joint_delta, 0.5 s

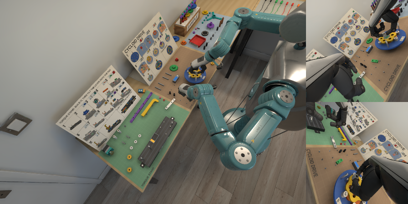R joints 101 1 -88 96 54 -80 72, 492 118 96, 0 -1 -100, 90 43 -1, 2, tips 18 34 106, 19 57 108, 6 44 65. L joints 119 85 -99 130 77 -62 32, 462 319 126, 0 0 -100, -96 30 0, 9, tips 17 -30 106, 18 -65 108, 6 -43 74. Torso joints 210. Base. Camera 283 739 916, 36 -33 -87, -83 -55 -13

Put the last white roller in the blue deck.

R474490480489467525500498t500502499i501496498m500500500 L500500500500500501500500t500501500i500500500m500500499 B500500500
